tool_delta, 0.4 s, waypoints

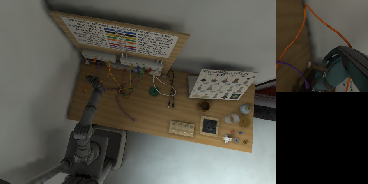R -334 1223 362, 11 75 65, -99 0 17, 17, tips 14 19 91, 14 60 91, 5 37 62. Base. Camera 1356, 1 98 19, 100 -1 0

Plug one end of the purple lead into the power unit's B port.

R564501427500500500501t500500499i500500500m500500499 B500500500
